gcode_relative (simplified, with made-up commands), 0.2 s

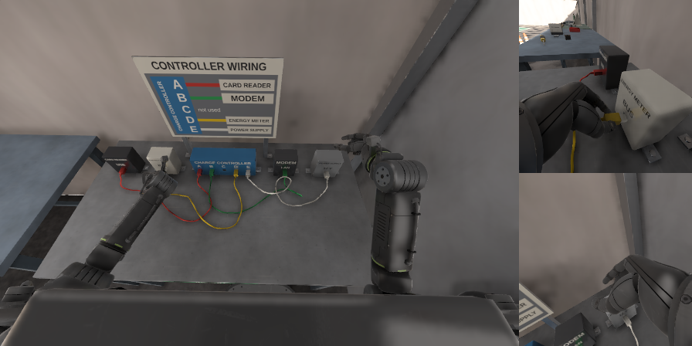R 520 -236 265, 59 61 -53, 72 -69 0, 18, tips 13 18 105, 12 61 105, 5 36 62, -9 34 55, -18 32 50. L 541 405 51, 67 0 -74, 4 -100 3, 5, tips 12 -26 104, 14 -49 105, 6 -38 52, -9 -36 47, -18 -35 42. Base. Camera 123 2 665, 57 1 -82, 2 -100 0

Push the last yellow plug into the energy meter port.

T1 G91 G1 X0.0 Y0.0 Z0.0 A0.0 B0.0 C0.0 S17.6
T2 G91 G1 X4.5 Y-0.1 Z0.5 A-1.0 B0.1 C0.6 S0.0
